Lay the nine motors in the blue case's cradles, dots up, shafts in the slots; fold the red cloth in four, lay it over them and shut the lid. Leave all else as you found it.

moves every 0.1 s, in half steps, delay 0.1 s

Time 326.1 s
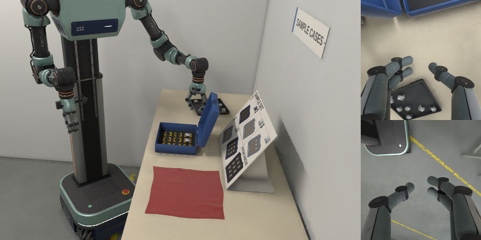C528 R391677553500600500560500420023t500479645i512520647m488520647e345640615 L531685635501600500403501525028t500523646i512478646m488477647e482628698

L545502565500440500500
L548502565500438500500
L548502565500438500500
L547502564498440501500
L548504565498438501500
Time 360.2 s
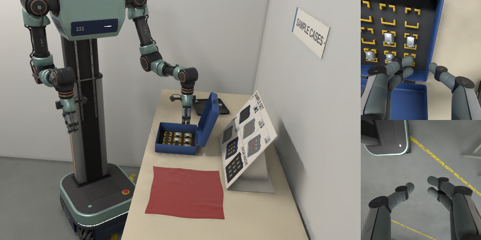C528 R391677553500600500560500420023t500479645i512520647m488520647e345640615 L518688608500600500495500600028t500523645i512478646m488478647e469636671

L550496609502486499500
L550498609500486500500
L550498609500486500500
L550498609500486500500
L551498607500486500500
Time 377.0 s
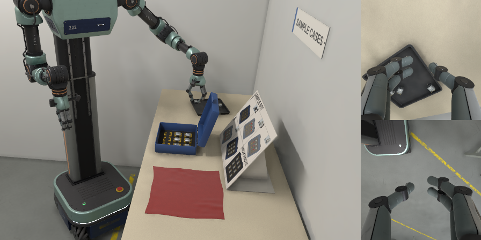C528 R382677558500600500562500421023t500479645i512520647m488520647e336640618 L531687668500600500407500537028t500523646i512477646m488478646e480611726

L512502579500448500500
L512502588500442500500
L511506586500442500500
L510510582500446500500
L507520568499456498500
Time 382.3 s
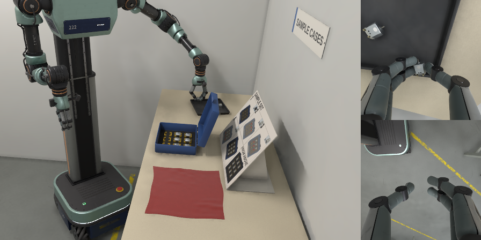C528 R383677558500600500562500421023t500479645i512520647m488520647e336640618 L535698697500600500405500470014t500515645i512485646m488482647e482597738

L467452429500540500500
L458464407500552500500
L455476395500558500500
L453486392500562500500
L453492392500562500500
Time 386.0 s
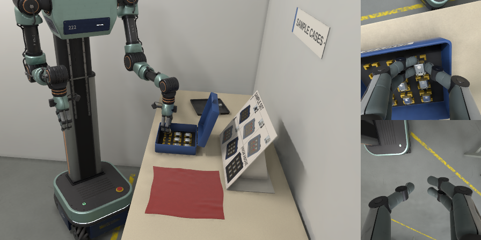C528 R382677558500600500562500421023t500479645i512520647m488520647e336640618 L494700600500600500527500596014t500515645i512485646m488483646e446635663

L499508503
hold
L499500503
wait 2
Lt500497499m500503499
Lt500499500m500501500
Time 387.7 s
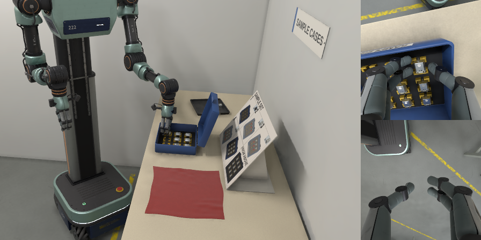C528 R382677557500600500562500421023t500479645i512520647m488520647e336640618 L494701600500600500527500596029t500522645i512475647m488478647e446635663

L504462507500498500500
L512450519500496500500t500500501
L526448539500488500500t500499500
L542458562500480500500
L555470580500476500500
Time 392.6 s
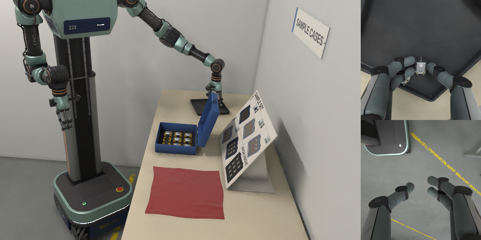C528 R382677558500600500562500421023t500479645i512520647m488520647e335640618 L559703692500600500432500573020t500519645i512482647m488482647e489612710

Lt500498499i500502499m500502499
Lt500494497i500504498m500503498
Lt500492497
Li500504499m500504499
hold
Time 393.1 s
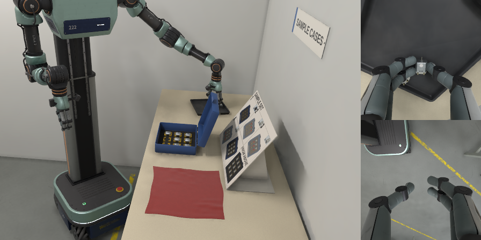C528 R382677558500600500562500421023t500479645i512520647m488520647e335640618 L559704692500600500432500573017t500518645i512483646m488483646e489612710

L496488500
L496474500i500505498
L495458494
L488444481499502498500
L473444460500508500500
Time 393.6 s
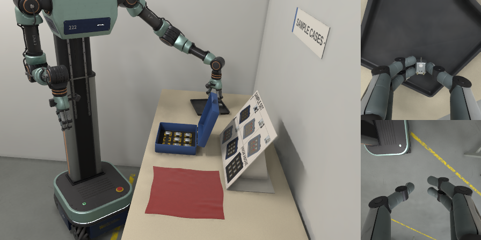C528 R382677558500600500562500421023t500479645i512520647m488520647e335640618 L559699691500600500432500573017t500517645i512483646m488483647e488611714

L457452432500514500500
L448466410500518500500
L441478400498518501500
L441488395498520501500
L441492395500520500500
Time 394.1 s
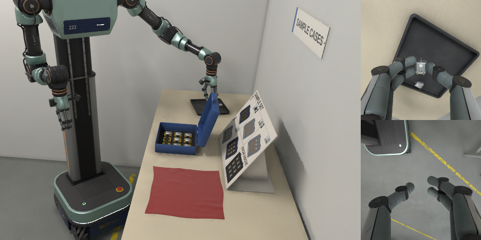C528 R382677558500600500562500421023t500479645i512520647m488520647e335640618 L548689673501600500442500581017t500517645i512483646m488483647e485611718

L440494393500520500500
L440494396500520500500
L439496394500520500500
L440496392500520500500
L440496392500522500500
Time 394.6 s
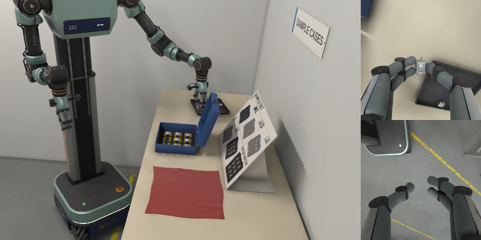C528 R382677558500600500562500421023t500479645i512520647m488520647e336640618 L533688645501600500457500590017t500517645i512483646m488483647e477625702

L441496395500522500500
L440498396500520500500
L440498396500520500500
L438496392500520500500
L440496393500520500500
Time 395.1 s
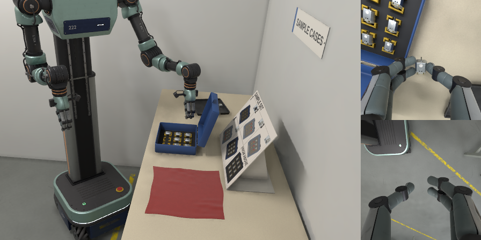C528 R382677558500600500562500421023t500479645i512520647m488520647e336640618 L518688616500600500475500597017t500517645i512483646m488483647e465632676

L440498392500520500500
L441500395500520500500t500495499m500505498
L442504397499520498500
L447508406499520498500
L454516420498516501500
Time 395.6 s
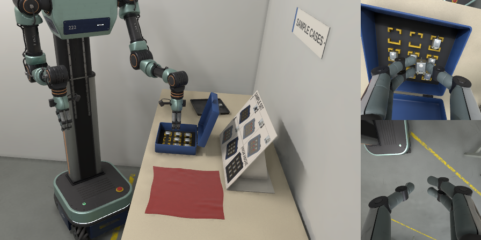C528 R382677557500600500562500421023t500479645i512520647m488520647e336640618 L503688588500600501494499600017t500518645i512483646m488484646e455629651

L464526435498512501500
L476534461499508498500
L487532482
L496522496
L498508501498500501500
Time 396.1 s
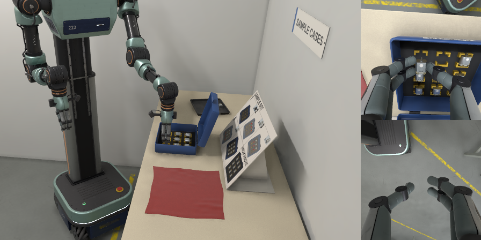C528 R382677557500600500562500421023t500479645i512520647m488520647e335640618 L494696573501600501504499600017t500518646i512484646m488484646e453622639

L499500503
hold
hold
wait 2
L502498504
hold
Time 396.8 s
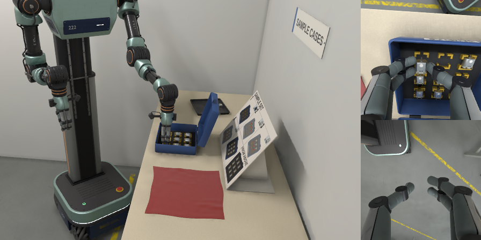C528 R382677558500600500562500421023t500479645i512520647m488520647e335640618 L494697573500600500504500600017t500518646i512484646m488484646e453622639

hold
L498498501
hold
L498500501
L496506502500502500500
L495512503500506500500
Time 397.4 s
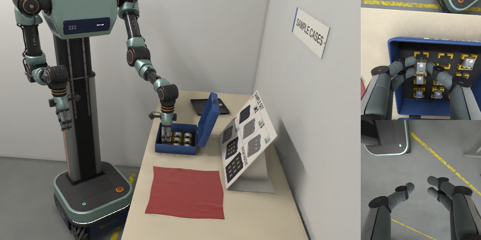C528 R382677557500600500562500421023t500479645i512520647m488520647e335640618 L494697573500600500504500600017t500518646i512484646m488484646e454621639

L495514503
L496512502t500493497i500504499
L498510501
L499508503
hold
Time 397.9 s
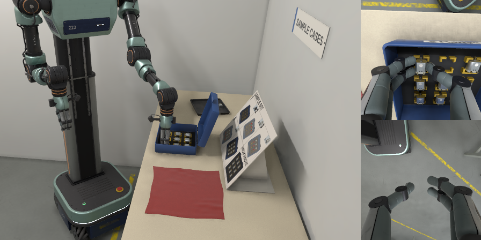C528 R382677557500600500562500421023t500479645i512520647m488520647e335640618 L494701573500600500507500600017t500517645i512483646m488484646e454621639

L499500503
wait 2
Lt500496499i500504499m500504499
Lt500499500i500501500m500501500
Lt500501500i500499500m500499500
Lt500502500i500498500m500498500
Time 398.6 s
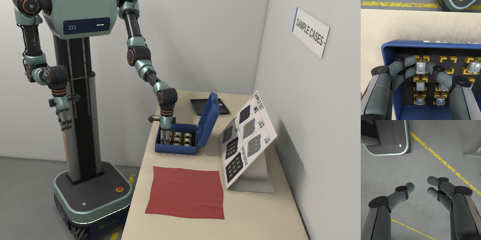C528 R382677558500600500562500421023t500479645i512520647m488520647e335640618 L494702573500600500507500600018t500518645i512483647m488483647e454621639

Lt500503500i500496500m500496500
hold
Lt500502500i500497500m500497500
hold
Lt500501500m500497500
Li500498500
L500494500
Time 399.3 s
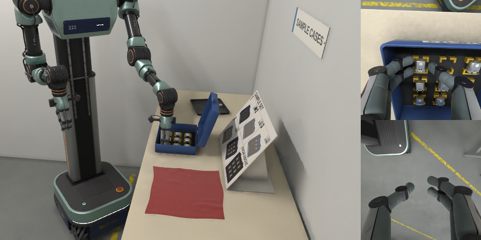C528 R382677558500600500562500421023t500479645i512520647m488520647e335640618 L494702573500600500506500600025t500522645i512479646m488480646e454621639

L500482500m500497500
L499468503500498500500
L505452515500494500500
L516444532500486500500m500501500
L530452561500474500500t500501500m500501500
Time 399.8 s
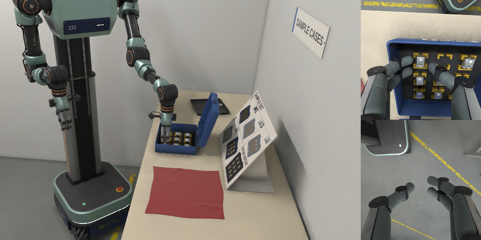C528 R382677557500600500562500421023t500479645i512520647m488520647e335640618 L494696574500600500505500600028t500522645i512477646m488477646e453623641

L544464585500462500500
L554478600500454500500i500501500
L558486608501452502500
L559492609501452502500
L560494608500452500500
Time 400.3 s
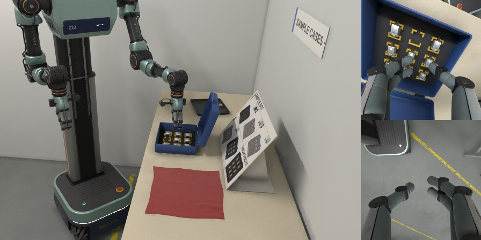C528 R382677558500600500562500421023t500479645i512520647m488520647e335640618 L506687595500600499472501596028t500523645i512478646m488478646e456631658

L560496607500452500500
L559496605500454500500
L561496606501452502500
L563496600501454502500
L560496589500458500500
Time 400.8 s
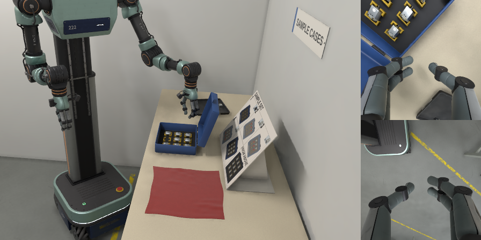C528 R382677558500600500562500421023t500479645i512520647m488520647e335640618 L522687623500600500433500575028t500523646i512478646m488478646e469631682

L553498581500462500500
L543498564500470500500
L533498548500478500500
L518496527500488500500
hold
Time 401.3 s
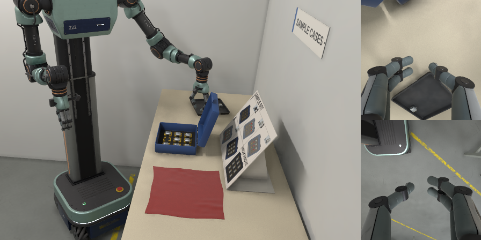C528 R382677558500600500562500421023t500479645i512520647m488520647e335640618 L535686642500600500414500551028t500523646i512478646m488478646e478625698

hold
hold
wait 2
L497498499
hold
hold
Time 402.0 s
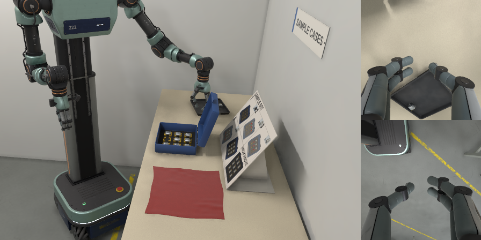C528 R382677558500600500562500421023t500479645i512520647m488520647e336640618 L536686643500600500413500549028t500523646i512478646m488478646e479624698

hold
B497503497
L496498502 B489513490
L497498504 B479525481
B473534474
B472536472
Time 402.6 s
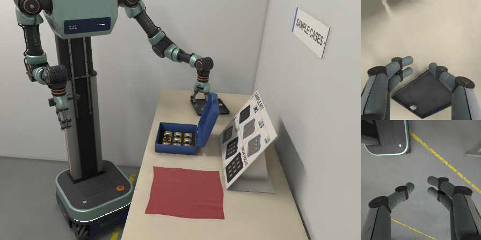C528 R380678562500600501559501420023t500479645i512520647m488520647e335640626 L536686643500600500414500551028t500523646i512478646m488478646e481624702

B477529478
B486517487
hold
hold
hold
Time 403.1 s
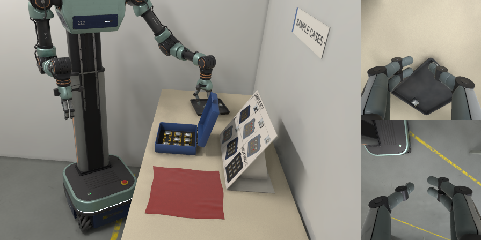C528 R379676580500600499554500416023t500479645i512520647m488520647e337640643 L540686651500600499418500557028t500523646i512478646m488478646e487624710

hold
hold
hold
hold
hold
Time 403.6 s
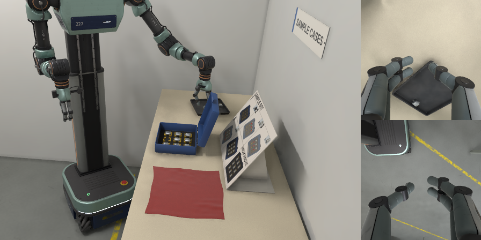C528 R378677579500600500554500416023t500479645i512520647m488520647e337640643 L539686649500600500418500557028t500523646i512478646m488478646e487624710

hold
hold
L509496518500492500500
L523496538500484500500
L536498554500478500500
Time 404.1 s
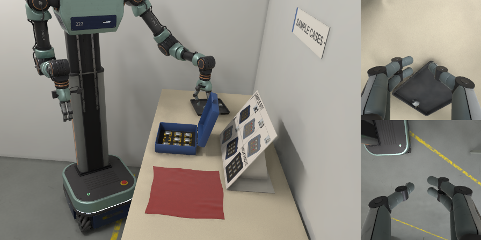C528 R378677578500600500554500416023t500479645i512520647m488520647e337640643 L540686650500600500417500555028t500523646i512478646m488478646e488624710

L542498562500472500500
L550498574499466498500
L555498584500462500500
L559500587500460500500
L558502585500460500500
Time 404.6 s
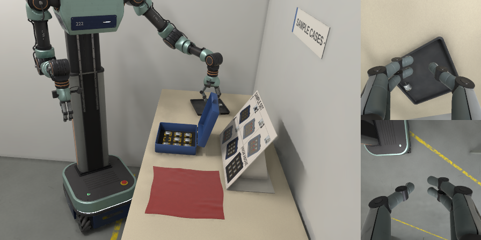C528 R378677578500600500554500416023t500479645i512520647m488520647e337640643 L552686667500600500405500531028t500523646i512478646m488478646e495615721

L553508581500464500500
L550514574499466498500
L540524558501472497500
L527530540502482499500
L512530521502490499500
